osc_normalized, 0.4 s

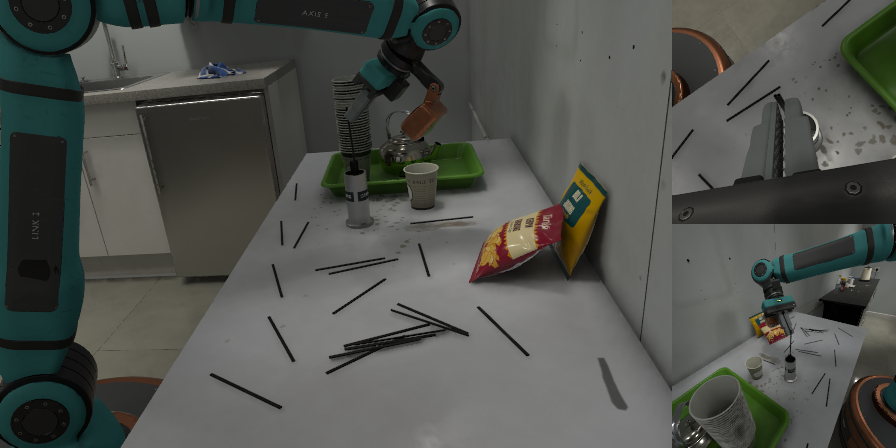R 416 509 225, -70 7 -71, 10 99 -1, 4. Camera 857 -414 431, -44 81 -38, 89 44 -11

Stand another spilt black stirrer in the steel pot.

[-0.003, 0.003, -0.312, 0.000, 0.000, 0.001, 0.88]
